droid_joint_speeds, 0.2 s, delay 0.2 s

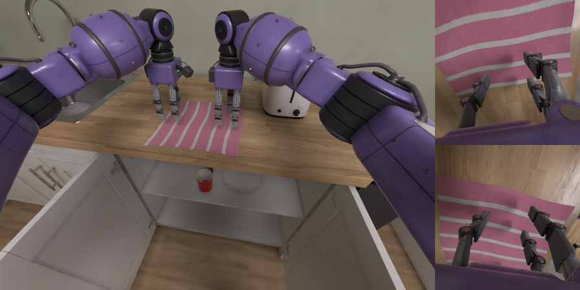R joints 118 28 -57 55 77 -103 -39, 709 62 963, 0 0 -100, -100 0 0, 71. L joints 105 64 -53 72 84 -103 121, 709 262 963, 0 0 -100, -100 0 0, 72. Torso joints 353. Camera 205 14 1283, 72 12 -68, 17 -99 0

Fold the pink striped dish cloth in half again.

[-0.07, -0.02, -0.01, -0.01, -0.04, 0.06, 0.01, 0.44, -0.07, -0.03, -0.01, -0.01, -0.03, 0.07, -0.01, 0.44, 0.000]
